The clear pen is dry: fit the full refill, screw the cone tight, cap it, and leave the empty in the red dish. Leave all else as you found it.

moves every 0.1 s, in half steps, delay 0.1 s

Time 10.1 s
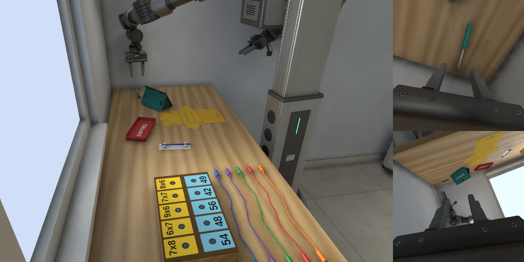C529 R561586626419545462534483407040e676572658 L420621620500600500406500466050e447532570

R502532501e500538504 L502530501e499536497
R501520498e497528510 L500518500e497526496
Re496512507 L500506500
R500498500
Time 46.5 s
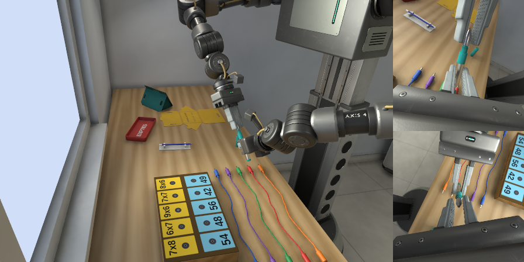C529 R538606452535580451419499442018e494525540 L542618447472559576590488542013e616553373

R500500500539586447500
R502500501536586447500
R499500502536586447500
R499500502538586448500
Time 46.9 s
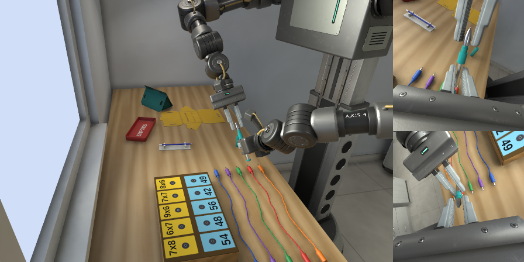C529 R538606453535580451410543506018e495531543 L542618447472559576590488542013e616553373

R500500500539586447500
R501500498536586447500e505522506
R500500500536586447500
R500500500538586448500
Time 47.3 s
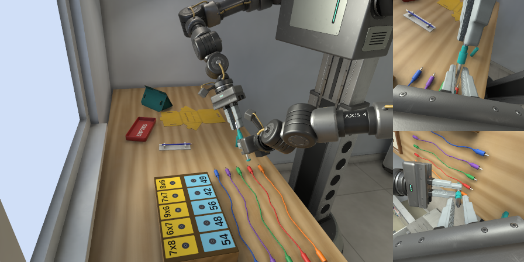C529 R538606452535580451457560567018e497537545 L542618447472559576590488542013e616553373

R500500500539586447500
R502500501537586445500
R500500500537586445500
R500500500539586447500
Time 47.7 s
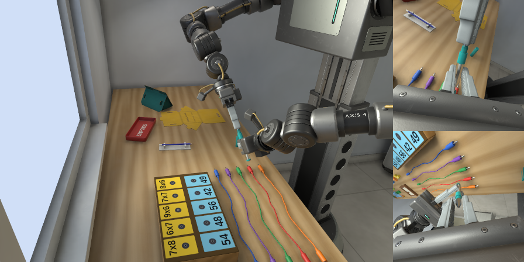C529 R538606453535580451529541587018e499543546 L542618447472559576590488542013e616553373

R502500501539588447500
R502500501538586448500
R500500500538584448500e510518500
R501500498538586448500
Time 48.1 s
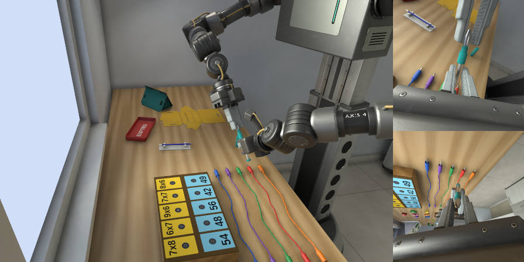C529 R538606453535580451585496553018e502548547 L542618447472559576590488542013e616553373

R500500500538586448500
R500500500537588445500
R500500500535582449500
R502500501521550469500
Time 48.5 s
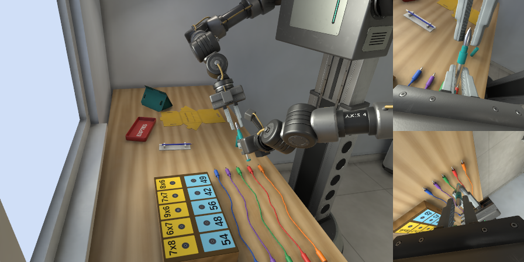C529 R538606452535580451588454487018e505553547 L542618447472559576590488542013e616553373

R500500500508518488500
hold
R500498500500500500482
R500498500
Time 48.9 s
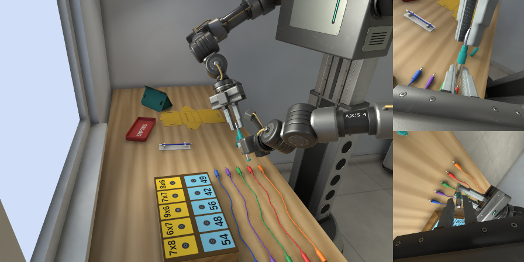C529 R538606453535580451580447471018e505554547 L542618447472559576590488542013e616553373

hold
hold
hold
hold
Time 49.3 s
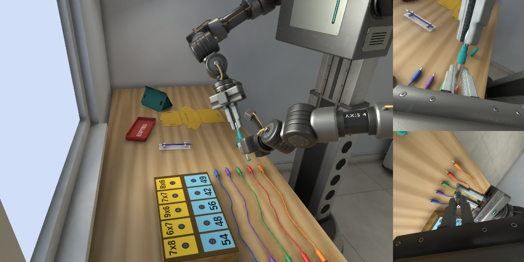C529 R538606453535580451580447471010e505554547 L542618447472559576590488543013e616553373

R500500500497494505500
R500500500484464523500
R500500500472432541500
R500500500465416551500e483472500
R500500500462416552500
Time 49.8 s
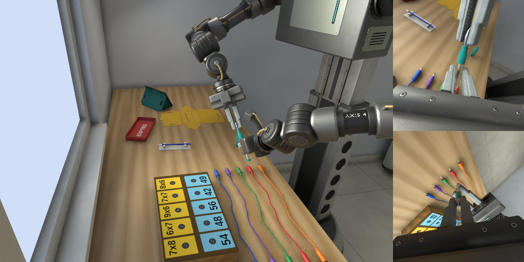C529 R538606452535580451593464508010e503550546 L542618447472559576590488543013e616553373

R502500501462414552500
R502498501463414555500
R500498500463414555500
R500500500462412552500
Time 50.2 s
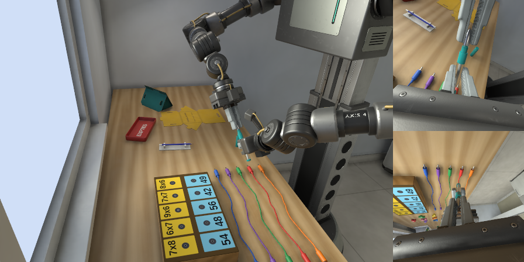C529 R538606453534580451573511568010e500545546 L542618447472559576590488542013e616553373

R500500500462414552500e486468495
R502500501464414553500
R502500501463414555500
R502500501462414552500
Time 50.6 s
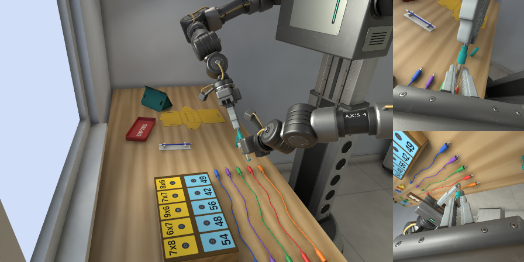C529 R538606453535580451508550587010e498539545 L542618447472559576590487542013e616553373

R500500500462412552500
R500500500463414555500
R500500500463414555500
R502500501464414553500
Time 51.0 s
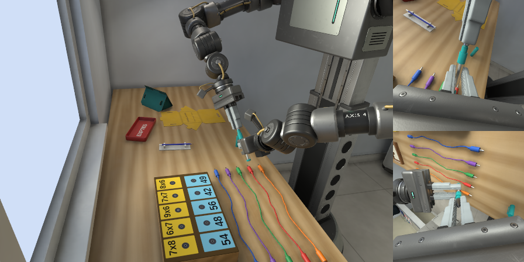C529 R538606453534580451438559552010e496534544 L542618447472559576590488542013e616553373

R502500501464414553500
R502500501463412555500e492466490
R500500500464412553500
R500500500464414553500
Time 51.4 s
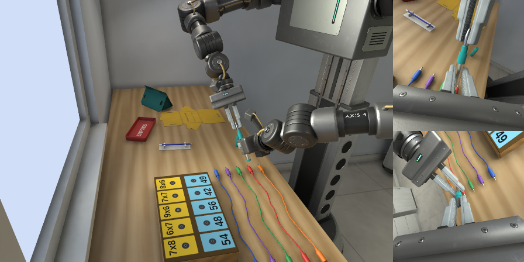C529 R538606453535580451406532485010e495527542 L542618447472559576590488542013e616553373

R500500500462414552500
R502500501464414553500
R500500500463414555500
R500500500466420550510e498468484
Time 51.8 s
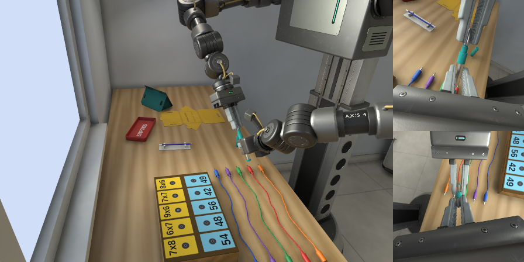C529 R538606453535580451432485428010e494521539 L542618447472559576590488542013e616553373

R500500500479450531508
R500500500492482512500
hold
R500500500503506495500
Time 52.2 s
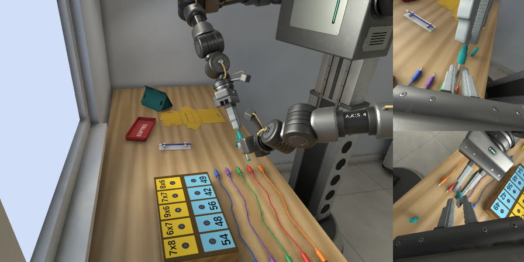C529 R538606453534580451461464415018e494519538 L542618447472559576590488542013e616553373

R500500500516536477500
R500500500529568457500
R499500502537582450500
R499500502538586448500
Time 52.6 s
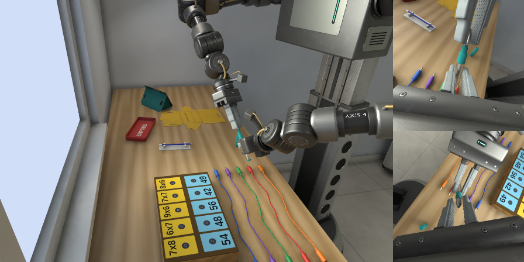C529 R538606453535580451430488430018e494523540 L542618447472559576590488542013e616553373

R500500500538586448500
R500500500536586447500e503524509
R502500501536586447500
R502498501539586447500
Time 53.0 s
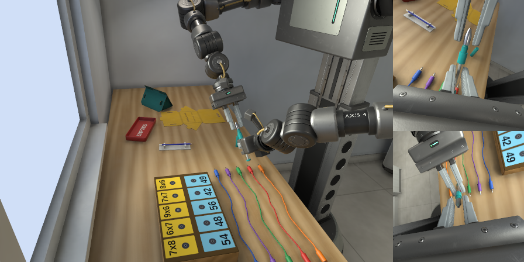C529 R537606453535580451406533488018e495529543 L542618447472559576590488542013e616553373

R500500500539586447500
R500500500538586448500
R500500500538588448500
R500500500536586447500
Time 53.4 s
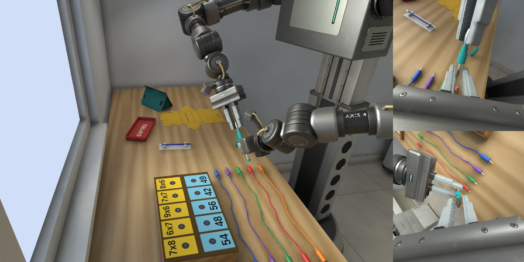C529 R538606453535580451440559555018e496535544 L542618447472559576590488542013e616553373

R500500500537586445500
R500500500539586447500
R500500500539588447500e508520503
R502500501538586448500
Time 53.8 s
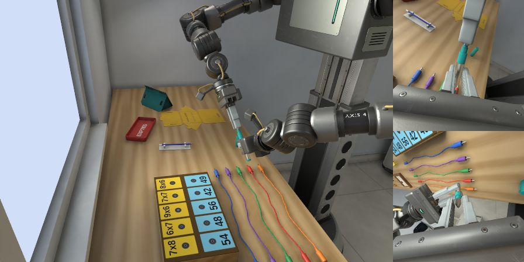C529 R537606453535580451511548587018e498541546 L542618447472559576590488542013e616553373

R500500500538586448500
R501500498536586447500
R500500500536586447500
R502500501538586448500
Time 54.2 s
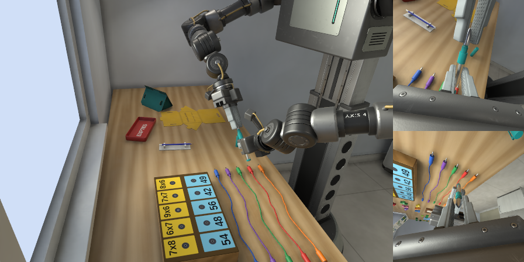C529 R538606453535580451575508566018e501547547 L542618447472559576590488542013e616553373

R500500500539586447500
R500500500537586445500
R500500500536586447500e512518501
R500500500535580452500
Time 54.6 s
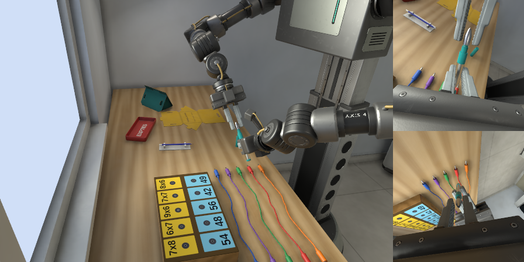C529 R538606453535580451592462505018e504552547 L542618447472559576590488542013e616553373

R500500500523550470500
R500500500508520488500
hold
R502500501500500500482
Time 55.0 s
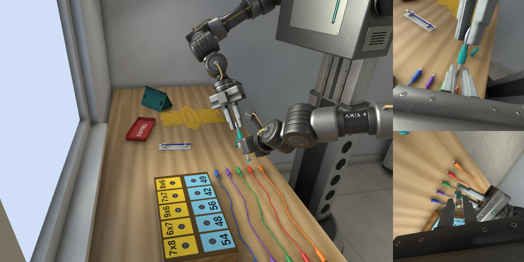C529 R537606453535580451580448471018e505553547 L542618447472559576590488542013e616553373

hold
hold
hold
hold
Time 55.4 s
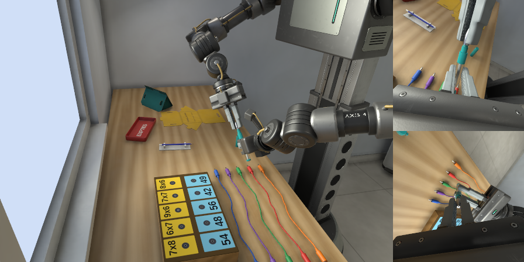C529 R538606453535580451580448471010e505553547 L542618447472559576590488542013e616553373

hold
R500500500484464523500
R500500500468428544500
R500498500462414552500
R500498500464414553500
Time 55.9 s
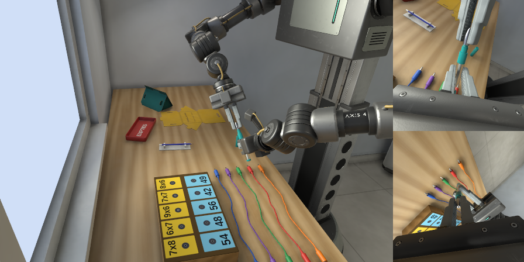C529 R538606453535580451593464507010e503551547 L542618447472559576590488543013e616553373

R500498500463412555500
R500500500462414552500
R502500501462414552500e486472500
R502498501464414553500
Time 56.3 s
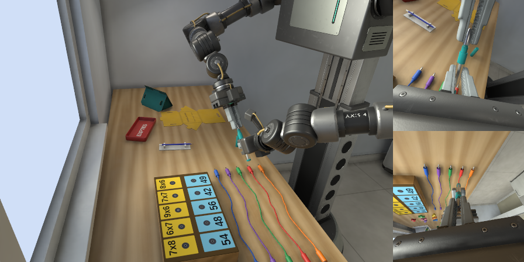C529 R538606453535580451573510568010e500545547 L542618447472559576590487543013e616553373

R500498500464414553500
R500500500461412553500
R502500501462414552500
R502500501464414553500
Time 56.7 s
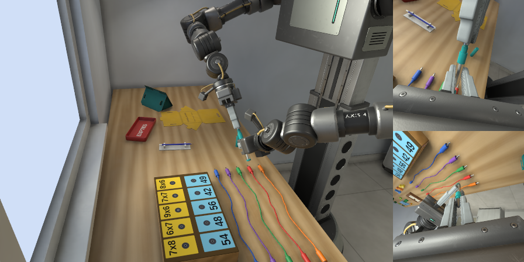C529 R537606453535580451508550586010e498540546 L542618447472559576590487542013e616553373

R500498500463414555500
R500500500463412555500e488466492
R502500501464412553500
R502500501464414553500
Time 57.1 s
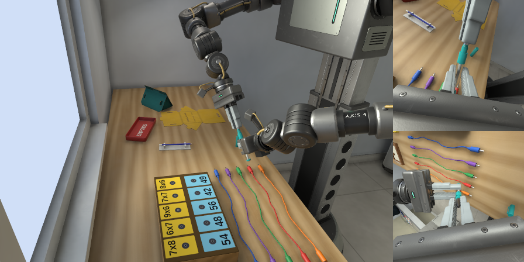C529 R537606453535580451438559552010e496533544 L542618447472559576590488542013e616553373

R502500501462414552500
R501500503461412553500
R499500502463412555500
R500500500464414553500
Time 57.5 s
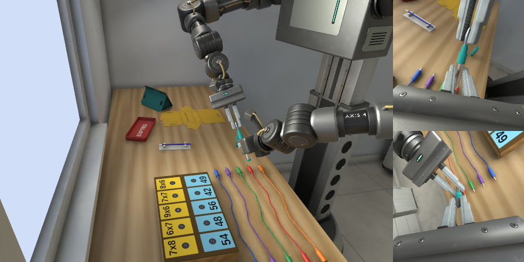C529 R538605453535580450406532485010e495528542 L542618447472559576590488542013e616553373

R500500500464416553500e496466485
R500500500464414553500
R500500500464414553500
R500500500466420550500
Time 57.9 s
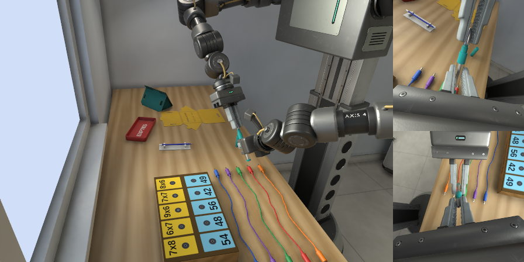C529 R537605453535580451432485428010e494521539 L542618447472559576590488542013e616553373

R499498502477450530500
R499496502
R498496503499498502500
R498496503
